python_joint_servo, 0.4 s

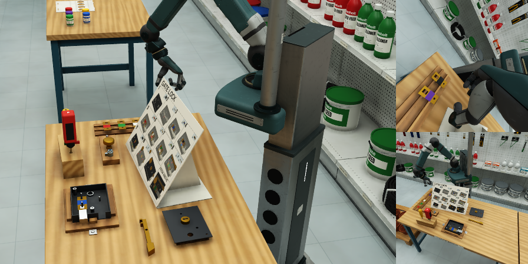R joints -9 34 109 68 142, 426 68 156, -7 37 -93, -76 -62 -18, 26, tips 16 19 106, 16 75 108, 6 44 74. Torso joints 695. Base. Camera -788 1656 1080, 49 -73 -48, -82 -57 3
arm.servo_j([-0.159, 0.602, 1.902, 1.189, 2.474])
arm.gripper.move(0.026)
arm.move_thumb(0.016, 0.019, 0.106)
arm.move_index(0.016, 0.075, 0.108)
arm.move_middle(0.006, 0.044, 0.074)
torso.move(0.695)
base.move(0.000, 0.000, 0.000)

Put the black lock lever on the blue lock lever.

arm.servo_j([-0.081, 0.773, 1.895, 1.160, 2.683])
arm.move_index(0.016, 0.075, 0.107)
